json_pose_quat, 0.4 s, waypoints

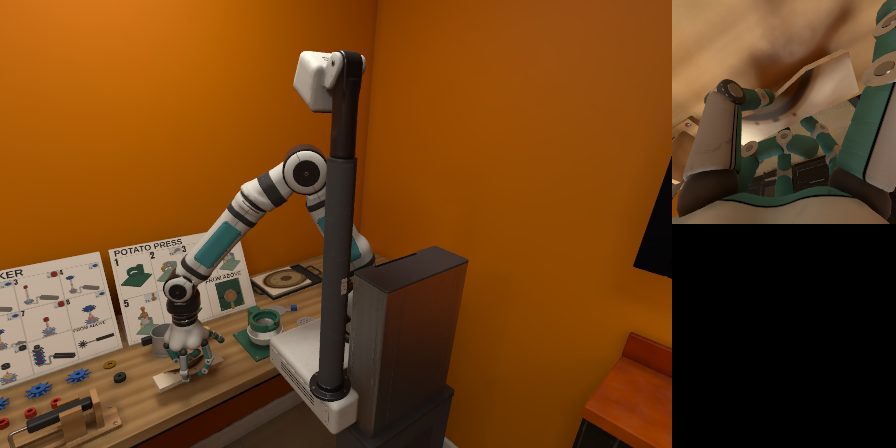R 287 383 61, 1 0 -100, -99 -14 -1, 45, tips 0 -32 145, 112 -37 129, 18 25 149, -16 24 148, 20 7 93. Base. Camera -554 590 767, 74 -59 -34, -61 -79 5
{"arm": {"position": [0.287, 0.383, 0.061], "rotation": [0.004, -0.756, 0.655, -0.001], "gripper": 0.045, "thumb": [0.000, -0.032, 0.145], "index": [0.112, -0.037, 0.129], "middle": [0.018, 0.025, 0.149], "ring": [-0.016, 0.024, 0.148], "little": [0.020, 0.007, 0.093]}, "base": [0.000, 0.000, 0.000]}

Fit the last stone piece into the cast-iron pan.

{"arm": {"position": [0.308, 0.317, 0.130], "rotation": [0.046, -0.594, 0.803, 0.011], "gripper": 0.030, "thumb": [0.000, -0.024, 0.143], "middle": [0.014, 0.016, 0.145], "ring": [-0.014, 0.019, 0.146]}}
